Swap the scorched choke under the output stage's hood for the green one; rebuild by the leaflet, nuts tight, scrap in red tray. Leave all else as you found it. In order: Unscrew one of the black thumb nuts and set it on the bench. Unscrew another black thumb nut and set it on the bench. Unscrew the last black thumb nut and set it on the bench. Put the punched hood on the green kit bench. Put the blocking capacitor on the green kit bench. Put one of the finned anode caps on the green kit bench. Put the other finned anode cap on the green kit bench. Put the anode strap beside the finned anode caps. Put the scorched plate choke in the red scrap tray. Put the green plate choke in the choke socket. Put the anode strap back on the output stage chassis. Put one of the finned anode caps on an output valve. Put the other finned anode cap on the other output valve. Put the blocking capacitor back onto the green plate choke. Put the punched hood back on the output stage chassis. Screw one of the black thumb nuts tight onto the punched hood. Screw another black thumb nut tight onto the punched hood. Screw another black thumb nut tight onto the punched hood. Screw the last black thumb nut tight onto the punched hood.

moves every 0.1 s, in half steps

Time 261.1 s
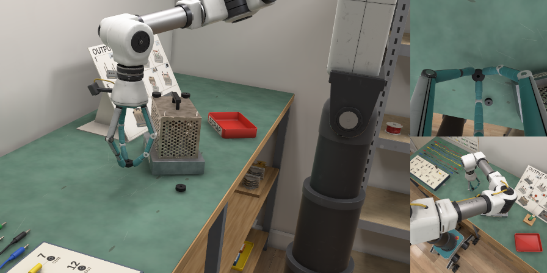C521 R462620511500600500558500582018t500485697i512508697m485509698e521525575

R502600496501528502500t499514495m524485489
R502576499500518503500
R503552497500510503500t499510497i486495496m521487491
R502528499t499507498i491497497m518490493
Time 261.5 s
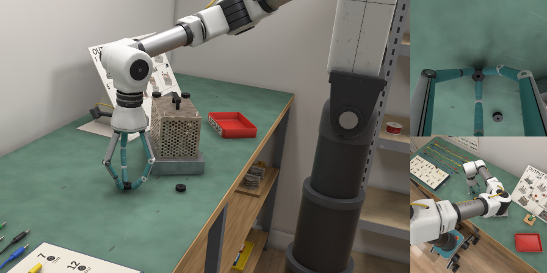C521 R462633511500600500566500575019t500485697i512508697m485509698e522532571

Rt499507498m518489492
R502502499t499507498
Rt499507498
hold
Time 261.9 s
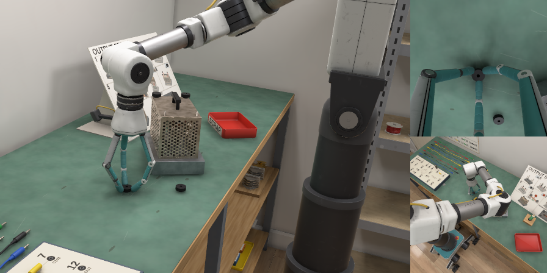C521 R462634511499600500566501575019t500484698i513507697m486509698e523533570

hold
R500498497502502499500t500504499i495499499m509494497
Rt500501500i499500500m500500501
R500498497500504500500t500499500i501501500m499501500
R500498497500504500500t500498500i501501500m499501500
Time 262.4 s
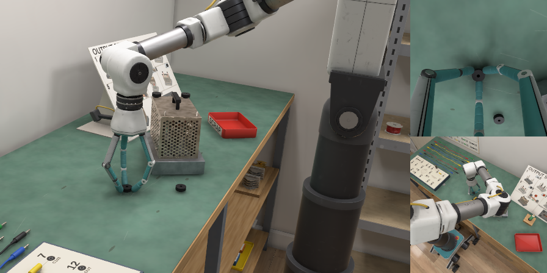C521 R462634511500600500567500574022t500483698i514508698m484511699e522533570

R502498499500504500500t500497500i502501500m499500499
R502494499500504500500t500497500i502502500m498501500
R500476497500500500500t500497500i503502500m497501500
R500452497500500500500t500496500i504503500m496501500
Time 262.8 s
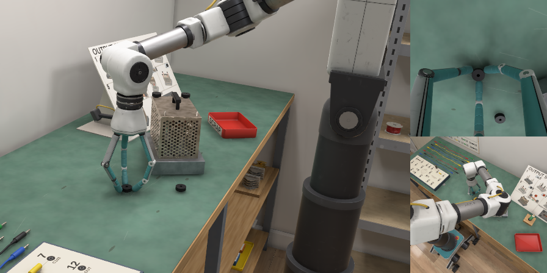C521 R462633511500600500569500573028t500480698i517510698m482511698e523533570

R500420497500520500500t500496501i504502501m496501501
R503398497500544500500t500496501i504502501m497501501
R502380496500566500500
R503372497500576500500i502501501
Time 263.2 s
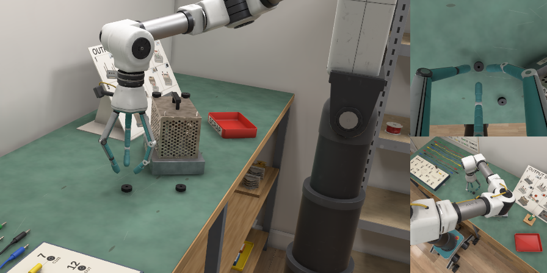C521 R462618511499600500581501558037t500475699i521512699m478512699e523527574

R500370497502582499500
R502370499502584499500
R503374510502592499500t500504499i494497498m506497498
R507382528500602500500t500500501i499500500m500500501
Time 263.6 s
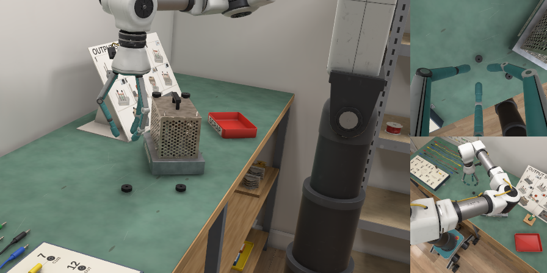C521 R462596512499600500599501513036t500475699i521512699m479512699e522521577

R510406557499614498500m499500500
R514434581499622498500t500498501
R517464604499626498500
R520484620502628499500e576490559
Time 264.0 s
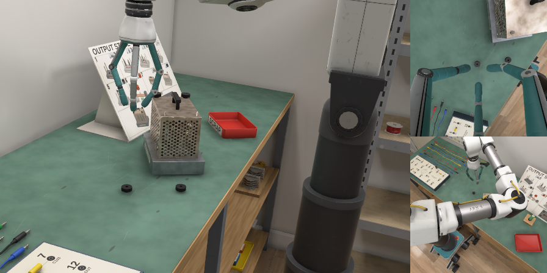C521 R464583524499600500585500447037t500475700i521512699m478512699e529518585

R520494627502628499500e579490557
R519496629502628499500e580490551
R520498627500628500500e582492547
R519498629500628500500
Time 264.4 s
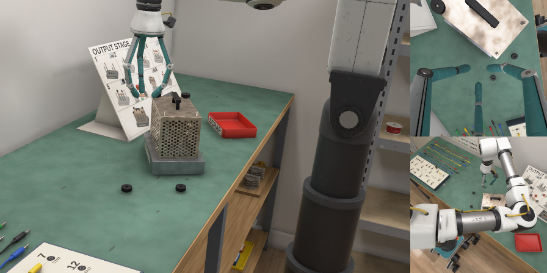C521 R467583546500600500526500403037t500475700i521512699m478512699e542516594

R522498629500628500500
R520496627502628499500
R519498623502624499500
R518500614502614499500
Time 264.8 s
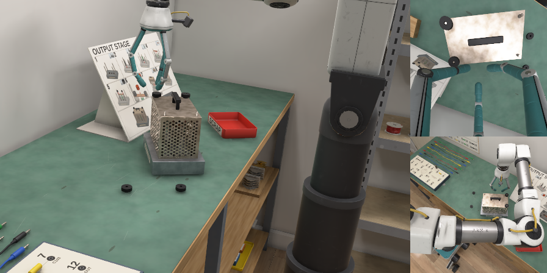C521 R471583568500600500453500412037t500475700i521512699m478512699e554515599

R515512586501586502500
R510520554501556502500
R504520525501528502500
hold
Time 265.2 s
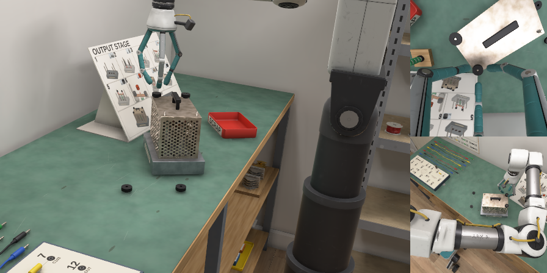C521 R473586580500600500422500438037t500475700i521512699m478512699e559515601

hold
hold
hold
R503514497
R503528497
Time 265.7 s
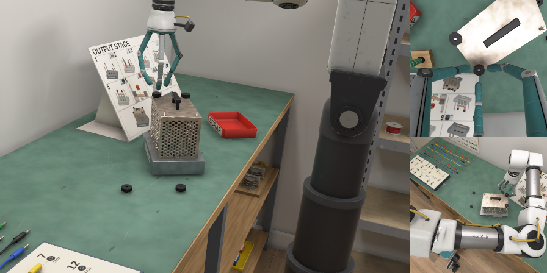C521 R472587581499600500421500439037t500475700i521512699m478512699e560515601

R503538497502500499500
R502534499
R500524497500502500500
R500512497t500503500i498498500m502499500
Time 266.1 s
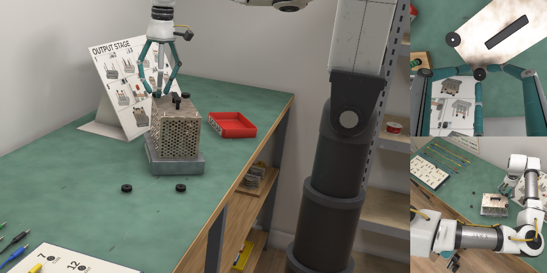C521 R473593581500600500421500439037t500475700i521512699m478512699e559517600

R502504496t500509500i493496500m507497500
R503500497500498500500t500511500i491494500m510495500
Rt500506498i492496498m507496498
Rt500512495i483491493m517490493
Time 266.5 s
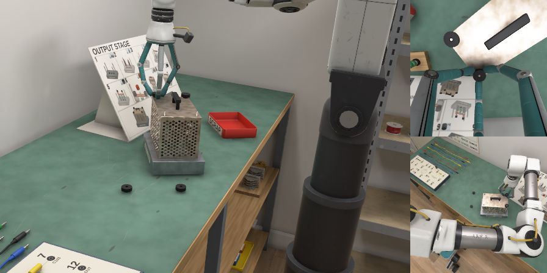C521 R473594581500600500421500439022t500485700i516509700m483510700e560517600

Rt500519491i473485487m527484487
Rt500520492i471484486m530483486
hold
Ri472486487m529482486
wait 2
R503494497
hold
Ri471487487m529481486
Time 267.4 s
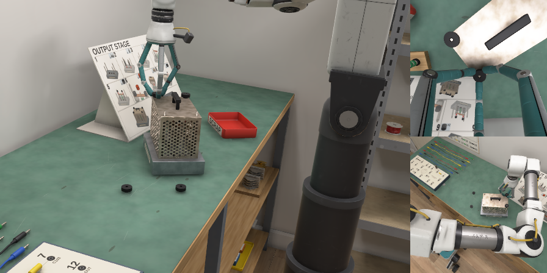C521 R473594581500600500421500438018t500487697i514507698m485510698e560517600

hold
hold
R503494497500456500500
R503494497500410500500
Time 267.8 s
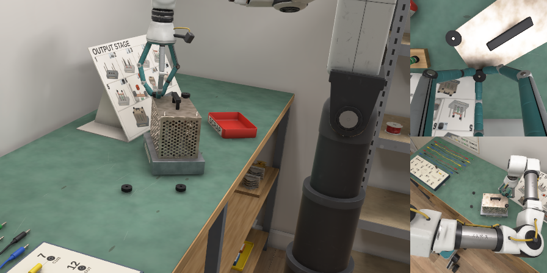C521 R473594581500600500429500430018t500487697i513508698m483508698e560517600

R503494497500376500500
R503494497500364500500t500517494i474485488m531485487
R500494497500362500500i477483488m533488487
R500494497500360500500
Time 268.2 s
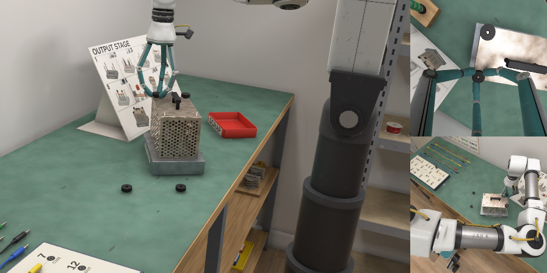C521 R473594581500600500499500400018t500487697i510509698m481505699e560516601

R501494494500360500500i479482489m535490486
R502494496500360500500m536490485
R503494495500362500500
R505494493500362500500
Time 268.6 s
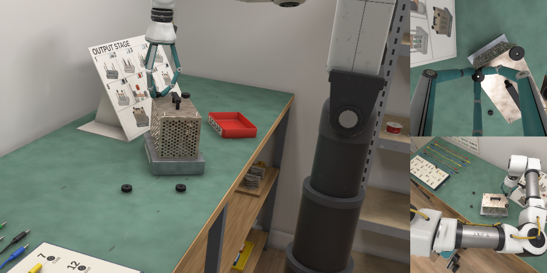C521 R472594581500600500571500430018t500486698i512506698m483507698e559514601

R505494493500362500500
R506494495500360500500t499520492i476487488m533489486e499482506
R506494495500360500500
R509494495502360499500t499521492i474489488m530488487
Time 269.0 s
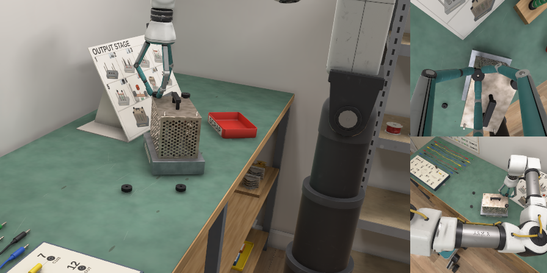C521 R472594581500600500600500504018t500485698i514504698m485508698e559511602

R509494495502360499500
R509494495500360500500
R509494495499362498500
R509494498499362498500t499521492i472490488m528487487
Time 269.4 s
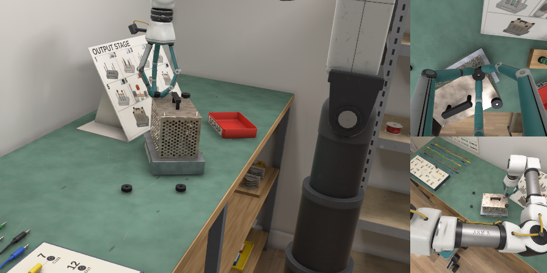C521 R472594580500600500566500575018t500485698i516503698m487509698e559510602

R509494498502362499500
R509494498502360499500i469492488m526485488
R509494498502360499500
R507494499500360500500i468492487m526484488
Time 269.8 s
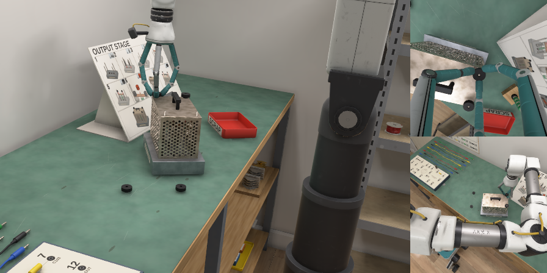C521 R472594580500600500491500600018t500486697i516505699m487509698e558509602

R508494501499362498500
R508494501499362498500t500519493m526483487
R507494502502362499500
R507494502502368499500t500514496i476492491m520486491
